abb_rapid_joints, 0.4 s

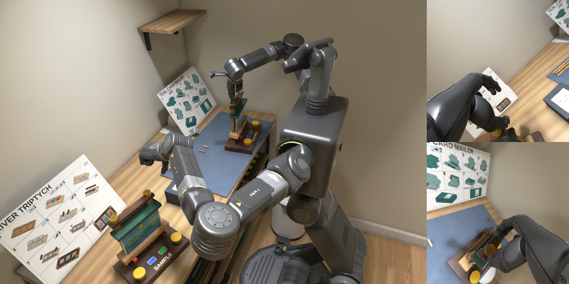R joints 123 52 -115 115 77 -103 120, 434 -312 1141, -1 0 -100, 44 -90 0, 40, tips 15 19 124, 24 74 125, 6 74 125, -10 40 64, -22 39 59. L joints 134 76 -122 125 70 -52 46, 458 286 1176, 26 -5 -96, -94 20 -26, 55, tips 15 -12 124, 24 -82 125, 7 -82 125, -10 -40 66, -22 -39 60. Torso joints 372. Base. Camera -129 891 1860, 40 -70 -59, -89 -45 -7
T_ROB_R: MoveAbsJ [122.7,51.7,-114.6,114.7,77.0,-103.5,119.6], vmax, fine, tool0;
T_ROB_R: g_MoveTo 40.1;
T_ROB_R: Set_thumb [14.8,19.1,123.8];
T_ROB_R: Set_index [23.7,74.1,125.1];
T_ROB_R: Set_middle [6.3,74.4,125.1];
T_ROB_R: Set_ring [-10.1,40.2,64.3];
T_ROB_R: Set_little [-21.8,39.1,58.9];
T_ROB_L: MoveAbsJ [133.9,75.5,-121.5,124.5,69.8,-52.3,45.9], vmax, fine, tool0;
T_ROB_L: g_MoveTo 54.9;
T_ROB_L: Set_thumb [15.0,-12.0,124.3];
T_ROB_L: Set_index [23.5,-81.7,125.2];
T_ROB_L: Set_middle [6.8,-82.1,124.8];
T_ROB_L: Set_ring [-10.1,-40.0,66.1];
T_ROB_L: Set_little [-21.7,-38.9,59.6];
Set_torso [372.1];
Set_base [0.0,0.0,0.0];

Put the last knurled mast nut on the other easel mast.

T_ROB_R: MoveAbsJ [126.5,66.1,-117.2,109.6,70.6,-89.1,83.2], vmax, fine, tool0;
T_ROB_R: Set_thumb [15.0,18.9,123.8];
T_ROB_R: Set_index [24.0,73.6,125.1];
T_ROB_R: Set_middle [6.3,73.9,125.5];
T_ROB_R: Set_ring [-10.1,40.1,65.6];
T_ROB_R: Set_little [-21.6,39.1,59.0];
T_ROB_L: MoveAbsJ [133.9,75.6,-121.5,124.5,69.8,-52.3,45.8], vmax, fine, tool0;
T_ROB_L: g_MoveTo 55.2;
T_ROB_L: Set_thumb [14.8,-12.2,124.3];
T_ROB_L: Set_index [23.5,-81.9,125.2];
T_ROB_L: Set_middle [6.7,-82.8,124.8];
T_ROB_L: Set_ring [-10.1,-40.1,66.1];
T_ROB_L: Set_little [-21.4,-38.9,59.7];
Set_base [0.0,0.1,0.0];
